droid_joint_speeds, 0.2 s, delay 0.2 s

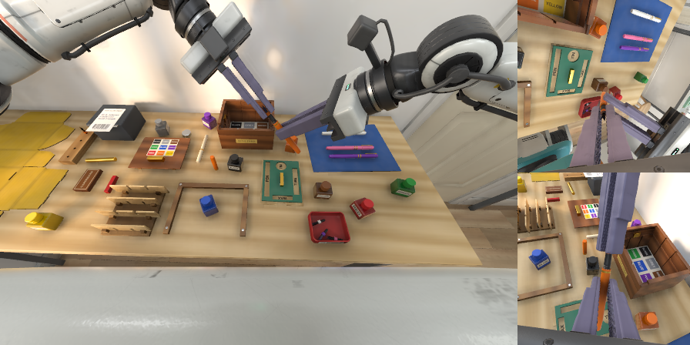R joints 87 57 -78 125 -88 54 4, 441 -58 181, 30 64 -71, 91 -42 0, 12. L joints 96 27 -83 77 -47 80 67, 461 -14 222, -30 -64 -71, 39 -76 53, 9. Torso joints 297. Base. Head 0 56. Camera 141 0 454, 56 0 -83, 0 -100 0

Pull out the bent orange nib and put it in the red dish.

[0.00, 0.00, 0.00, 0.00, 0.00, 0.00, 0.00, 1.00, 0.06, 0.04, 0.04, -0.10, 0.05, 0.15, -0.04, 1.00, 0.000, 0.000, 0.000, 0.00, 0.00, 0.00]
